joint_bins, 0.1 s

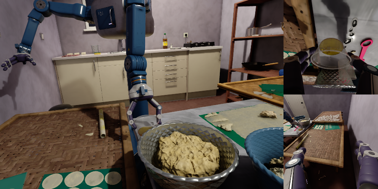R joints 113 44 82 64 -61 -58, 598 -317 248, 50 79 -37, 84 -54 -3, 126, tips 0 -75 146, 12 74 147, -12 74 147. L joints 98 31 85 -142 -20 69, 528 507 39, 30 36 -88, -77 64 0, 78, tips 0 50 145, 12 -44 147, -12 -47 147. Torso joints 788. Camera 989 829 321, -78 -56 -29, -57 82 -6

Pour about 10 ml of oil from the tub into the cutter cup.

128 128 128 128 128 128 255 128 128 128 128 128 128 128 128 128 128 129 128 128 128 127 127 128 128 128 128 128 128 128 128 128 128
